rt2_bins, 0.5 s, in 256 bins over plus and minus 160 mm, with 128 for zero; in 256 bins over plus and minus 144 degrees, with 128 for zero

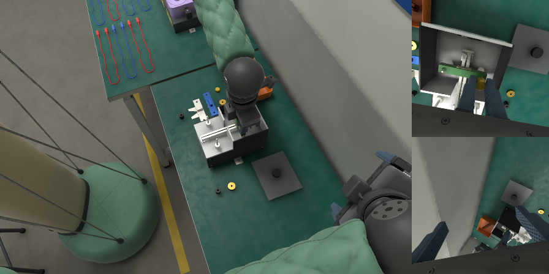R 898 -268 329, 22 56 -80, -61 -56 -56, 110. L 724 -18 134, 0 0 -100, 28 -96 0, 15. Base. Camera 666 -416 836, -6 47 -88, 99 -6 -10

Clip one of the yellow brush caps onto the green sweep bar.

0 128 128 128 128 128 128 0 128 127 115 128 128 128 255 128 128 128
